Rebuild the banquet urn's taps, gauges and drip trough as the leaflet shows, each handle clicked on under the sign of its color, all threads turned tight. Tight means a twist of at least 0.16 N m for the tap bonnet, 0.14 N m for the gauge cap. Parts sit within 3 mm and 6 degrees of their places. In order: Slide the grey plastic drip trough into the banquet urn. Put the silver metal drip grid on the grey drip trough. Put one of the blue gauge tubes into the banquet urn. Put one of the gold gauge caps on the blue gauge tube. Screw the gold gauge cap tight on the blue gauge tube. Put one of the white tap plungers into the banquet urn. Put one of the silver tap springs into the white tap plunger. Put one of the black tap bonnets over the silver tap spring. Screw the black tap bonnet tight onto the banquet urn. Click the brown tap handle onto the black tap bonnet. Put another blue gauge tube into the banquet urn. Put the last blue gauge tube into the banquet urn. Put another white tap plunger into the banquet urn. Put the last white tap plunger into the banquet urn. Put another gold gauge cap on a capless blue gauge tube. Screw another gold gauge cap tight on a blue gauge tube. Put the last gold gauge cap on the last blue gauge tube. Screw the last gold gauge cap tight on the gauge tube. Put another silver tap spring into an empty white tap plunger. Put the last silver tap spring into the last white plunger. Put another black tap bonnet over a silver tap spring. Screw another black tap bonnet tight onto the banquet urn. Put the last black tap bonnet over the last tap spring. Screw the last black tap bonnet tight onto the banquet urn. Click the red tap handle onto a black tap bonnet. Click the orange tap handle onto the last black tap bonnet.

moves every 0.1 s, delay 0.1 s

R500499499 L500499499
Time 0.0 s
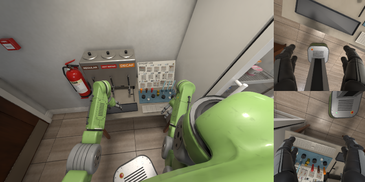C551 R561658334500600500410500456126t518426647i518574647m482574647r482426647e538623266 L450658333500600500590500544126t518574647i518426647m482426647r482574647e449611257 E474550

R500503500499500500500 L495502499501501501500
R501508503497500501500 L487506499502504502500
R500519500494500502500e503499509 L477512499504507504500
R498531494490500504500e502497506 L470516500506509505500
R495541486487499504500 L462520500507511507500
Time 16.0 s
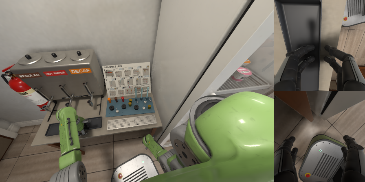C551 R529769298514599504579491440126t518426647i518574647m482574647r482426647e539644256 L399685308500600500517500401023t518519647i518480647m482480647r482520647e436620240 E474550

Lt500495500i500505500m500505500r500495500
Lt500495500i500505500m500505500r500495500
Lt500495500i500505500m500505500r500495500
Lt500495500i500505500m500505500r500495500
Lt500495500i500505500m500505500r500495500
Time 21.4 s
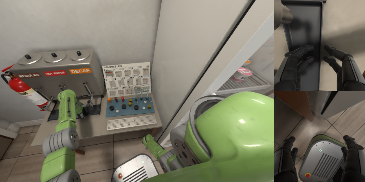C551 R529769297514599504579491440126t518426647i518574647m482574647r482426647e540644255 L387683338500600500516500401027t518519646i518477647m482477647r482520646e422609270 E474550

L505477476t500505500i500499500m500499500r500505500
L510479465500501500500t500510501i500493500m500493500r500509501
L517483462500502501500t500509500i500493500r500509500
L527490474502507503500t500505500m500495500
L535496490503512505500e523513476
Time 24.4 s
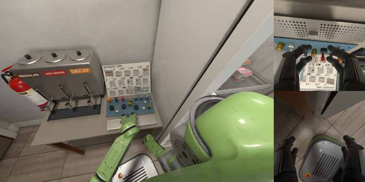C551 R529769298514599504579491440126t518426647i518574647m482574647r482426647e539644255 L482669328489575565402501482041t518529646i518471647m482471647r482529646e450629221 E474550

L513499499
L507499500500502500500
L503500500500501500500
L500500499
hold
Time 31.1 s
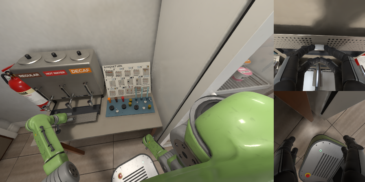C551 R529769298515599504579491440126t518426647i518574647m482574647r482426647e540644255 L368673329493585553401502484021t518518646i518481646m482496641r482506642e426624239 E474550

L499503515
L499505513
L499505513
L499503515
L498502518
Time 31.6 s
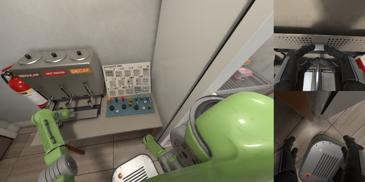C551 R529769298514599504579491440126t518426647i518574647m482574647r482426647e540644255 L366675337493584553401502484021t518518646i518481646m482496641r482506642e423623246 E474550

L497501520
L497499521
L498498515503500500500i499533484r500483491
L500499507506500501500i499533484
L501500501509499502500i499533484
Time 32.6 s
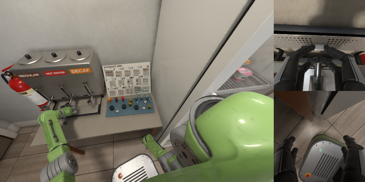C551 R529769298514599504579491440126t518426647i518574647m482574647r482426647e540644255 L365677347491575566401502484021t518518646i518481646m482496641r482506642e421625248 E474550

L501503499i498533484
Lt501478491i498533484
Li498533484
Li498533484
Li498533484
L501497499i498533484
L501493499i498533484
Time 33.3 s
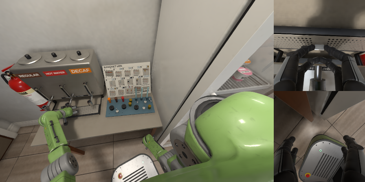C551 R529769297514599504579491440126t518426647i518574647m482574647r482426647e540644255 L365679347491574566401501484021t518519646i518481646m482496641r482506642e422626247 E474550

Lt500478490i498533484
Li498533484
Li499532484
Li499532484
Li499532484
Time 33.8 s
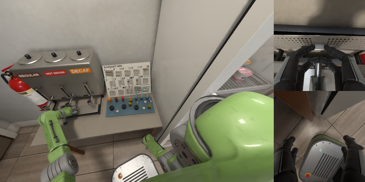C551 R529769297515599504579491440126t518426647i518574647m482574647r482426647e540644255 L365677347491574566401502484021t519519646i518481646m482496641r482506642e422625247 E474550

Li499533484
Li499533484
L501497499i499532484
Li499532484
Li499532484
hold
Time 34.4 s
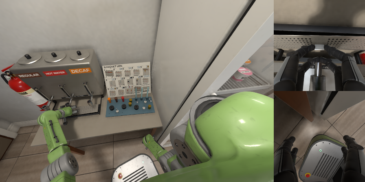C551 R529769297515599504579491440126t518426647i518574647m482574647r482426647e540644255 L365677347491574566401502484021t519519646i518481646m482496641r482506642e422625247 E474550

hold
L501498499502501501500
L501498499503501502500
L501500499
L501501499
L501503499
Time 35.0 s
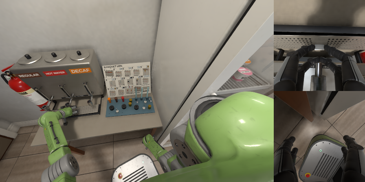C551 R529769297515599504579491440126t518426647i518574647m482574647r482426647e540644255 L365677347490572568401500485021t519519646i518481646m482496641r482506642e422626246 E474550

L501503499
L500501500
hold
hold
hold
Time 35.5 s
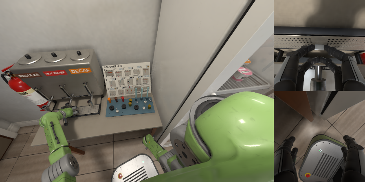C551 R529769297514599504579491440126t518426647i518574647m482574647r482426647e540644255 L365678347490572568401500485021t519519646i518481646m482496641r482506642e422626247 E474550

L501496499
L501493499
L501492499
hold
hold
hold
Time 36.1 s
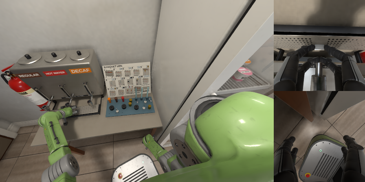C551 R529769297515599504579491440126t518426647i518574647m482574647r482426647e540644255 L365677347490572568401500485021t519519646i518481646m482496641r482506642e423626246 E474550

L500500499501500500500
L500502499
L500503499
L501503499
hold
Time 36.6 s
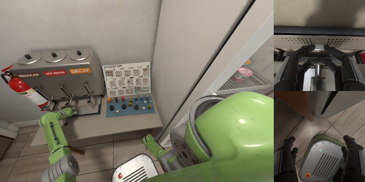C551 R529769297515599504579491440126t518426647i518574647m482574647r482426647e540644255 L365678347490572569401501485021t519519646i518481646m482496641r482506642e423627246 E474550

L501500499
hold
hold
L501496499
L501493499
L500492500
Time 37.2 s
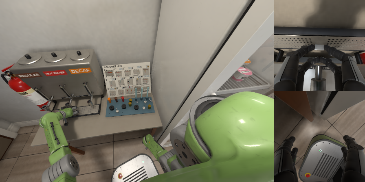C551 R529769297515599504579491440126t518426647i518574647m482574647r482426647e540644255 L365678347490572569401500485021t519519646i518481646m482496641r482506642e423627246 E474550

hold
hold
hold
L501500499
L501502499500500501500
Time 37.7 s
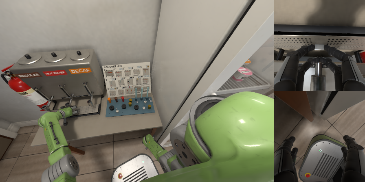C551 R529769297515599504579491440126t518426647i518574647m482574647r482426647e540644255 L365677347490572569401501485021t519519646i518481646m482496641r482506642e423626246 E474550

L501503499
L501502499
L501501499
hold
hold
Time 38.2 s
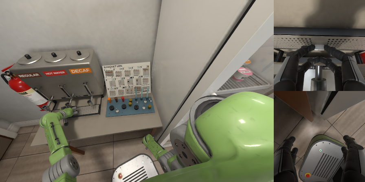C551 R529769297514599504579491440126t518426647i518574647m482574647r482426647e540644255 L365678347490572569401500485021t519519646i518481646m482496641r482506642e423627246 E474550

hold
L500496499
L500492499
hold
hold
hold
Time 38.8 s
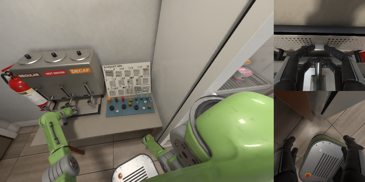C551 R529769297515599504579491440126t518426647i518574647m482574647r482426647e540644255 L365677347490572569401500485021t519519646i518481646m482496641r482506642e423626246 E474550

L501499500
L501501500
L501503499500500499500
L501503499
hold
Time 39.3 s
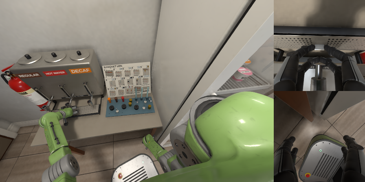C551 R529769297515599504579491440126t518426647i518574647m482574647r482426647e540644255 L365678347490572569401501485021t519519646i518481646m482496641r482506642e423627246 E474550

hold
hold
hold
L501500499
hold
L501500498
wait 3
L500501499t500488496i500518494m500509496r500491496
Lt501500500i500501500m500501500r500499500
Lt500501500i500499500m500499500r500501500
Lt500502500i500499500m500499500r500501500
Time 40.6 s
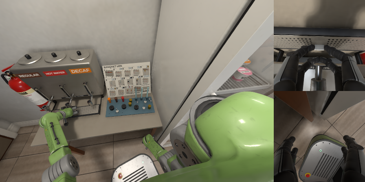C551 R529769298514599504579491440126t518426647i518574647m482574647r482426647e540644255 L365678347490572569401500485023t518519646i518480647m482495642r482507642e422627246 E474550

Lt500502500i500499500m500498500r500502500
Lt500503500i500498500m500498500r500502500
Lt500506500i500495500m500488502r500510502
Lt500507500i500494500m500486503r500512503
Lt500507500i500493500m500486503r500512503
Lt500506500i500494500m500491502r500508502
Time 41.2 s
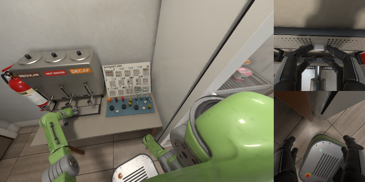C551 R529769298514599504579491440126t518426647i518574647m482574647r482426647e540644255 L365679347490572569401501485036t518526646i518475646m482481645r482520645e422627246 E474550

L501496497t500504501
L502488494i500499501m500498501
L503483485t500494499i500509498m500507498r500493498
L505485470t500485496i500521494m500518494r500482494
L508489458t500496500i500503500m500500501r500500501
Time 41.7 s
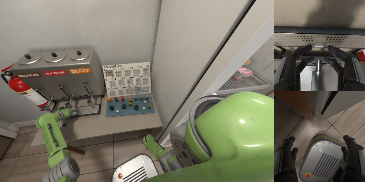C551 R529769297515599504579491440126t518426647i518574647m482574647r482426647e540644255 L366674342490572569401501485035t518527646i518476645m482480645r482520645e424627243 E474550

L512491451t500498501i500498502
L523493462t500499500i500502501m500500501r500501501
L539494487t500500501i500498501m500496501r500504501
L551495507499500499500i500498501
L556495514498499499500
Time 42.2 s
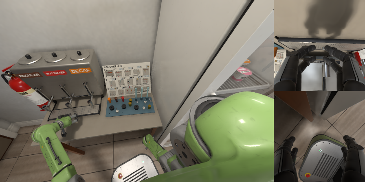C551 R529769298515599504579491440126t518426647i518574647m482574647r482426647e540644256 L381670328490572568401501485026t518522646i518480646m482480646r482520646e439630228 E474550

L556495515
L556494515500500499500
L556494514500500499500
L555493514
L555492514500500499500
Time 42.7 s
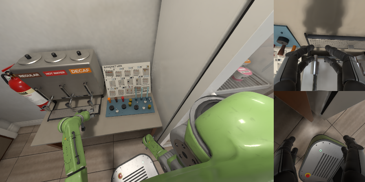C551 R529769298515599504579491440126t518426647i518574647m482574647r482426647e539644256 L407668335489573567401501483028t518522647i518478647m482478646r482522646e445630224 E474550

L554491514500499499500
L554489515
L553487515
L553486516501500500500
L553486516
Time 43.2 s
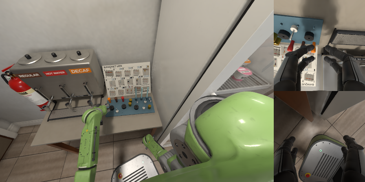C551 R529769298514599504579491440126t518426647i518574647m482574647r482426647e539644255 L438662345488573567402501481028t518522647i518478647m482478646r482522646e448628226 E474550

L553486516501500500500
L553485516
L552485515501499499500
L552485515
L553486516501500500500
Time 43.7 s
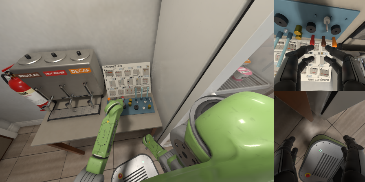C551 R529769298514599504579491440126t518426647i518574647m482574647r482426647e539644255 L462655352487572568402501480028t518522647i518478647m482478646r482522646e452626235 E474550

L553485516
L552486516501500500500
L551486516501500499500
L552485517501500499500
L552486517
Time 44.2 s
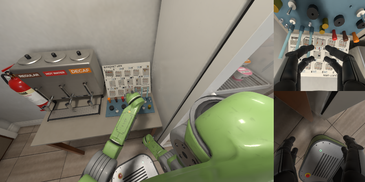C551 R529769298514599504579491440126t518426647i518574647m482574647r482426647e539644255 L492647363486571569402501479028t518522647i518478647m482478646r482522646e466618252 E474550

L551487518501499500500
L548489519
L543491518500499500500
L535494517500499500500
L525496514
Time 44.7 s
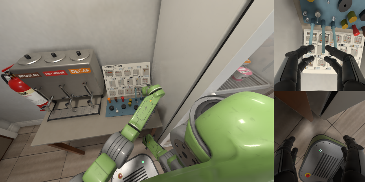C551 R529769297514599504579491440126t518426647i518574647m482574647r482426647e539644255 L514643372484571569403501477028t518522647i518478647m482478646r482522646e479608264 E474550

L516498510501500500500
L508499506
L503499502500500500500
hold
hold
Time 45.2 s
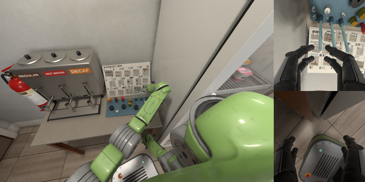C551 R529769297514599504580491440126t518426647i518574647m482574647r482426647e539644255 L521642376483570569403500476028t518522647i518478647m482478646r482522646e486601270 E474550

hold
hold
L498499498
L498498498
hold
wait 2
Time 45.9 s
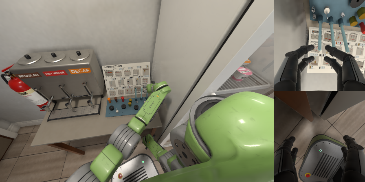C551 R529769297514599504579491440126t518426647i518574647m482574647r482426647e539644255 L520642376483570569403500476028t518522647i518478647m482478646r482522646e486601270 E474550

L498506502t500498499i500503499m500502499r500498499
L497512506t500493498i500509497m500509497r500491497
L497517505t500498499i500503499m500502499r500498499
L499517503t500495499i500508498m500508498r500492498
L499516499t500502501i500496502m500497502r500503502
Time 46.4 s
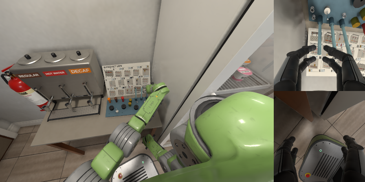C551 R529769297514599504579491440126t518426647i518574647m482574647r482426647e539644255 L519649379483571569403500476018t518518645i518484645m482483645r482517645e486602272 E474550

L499509499
L500504498
hold
hold
Lt500496500i500505500m500505500r500495500
hold
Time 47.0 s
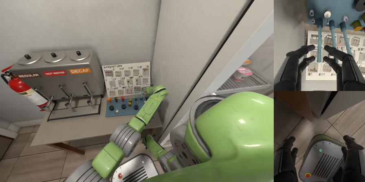C551 R529769297514599504579491440126t518426647i518574647m482574647r482426647e539644255 L519651379483570569403500476023t518520646i518480647m482481647r482519647e486603272 E474550

Lt500496500i500505500m500505500r500495500
Lt500496500i500505500m500505500r500495500
Lt500496500i500505500m500505500r500495500
Lt500496500i500505500m500505500r500495500
Lt500496500i500505500m500505500r500495500
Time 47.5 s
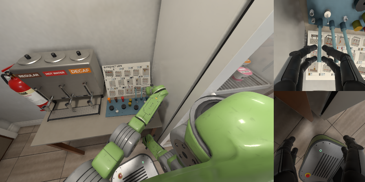C551 R529769297514599504579491440126t518426647i518574647m482574647r482426647e539644255 L519651379483570569403500476010t518513646i518487647m482488647r482512647e486603272 E474550

Lt500496501i500505500m500505500r500495500
Lt500496501i500506500m500505500r500495500
Lt500495500m500504500r500496500
L499495499t500497499i500503499m500504499r500496499
L499487500t500493496i500510495m500511495r500489495
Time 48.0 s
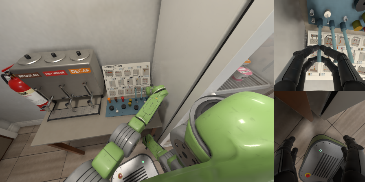C551 R529769297514599504579491440126t518426647i518574647m482574647r482426647e539644255 L519651379483570569403500476000t518508647i518494647m482493647r482507647e486603272 E474550

L499479500t500495498i500507497m500507497r500493497
L500472501
L499473500
L500477500t500496498m500506497r500494497
L499486500
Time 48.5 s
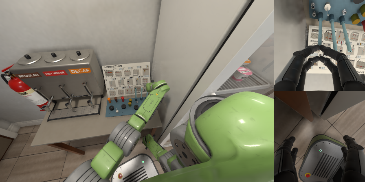C551 R529769297514599504579491440126t518426647i518574647m482574647r482426647e539644255 L519641379483570569403500476000t518506647i518494647m482494647r482506647e486599272 E474550

Lt500497498i500506497
hold
Lm500505497r500495497
L500499498i500505498
hold
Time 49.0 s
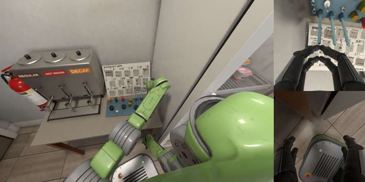C551 R529769297514599504579491440126t518426647i518574647m482574647r482426647e539644255 L519638380483570569403500476000t518507646i518495646m482494647r482506647e486598273 E474550

Lm500505498r500495498
L500499498
Lt500497498
Li500504498
hold
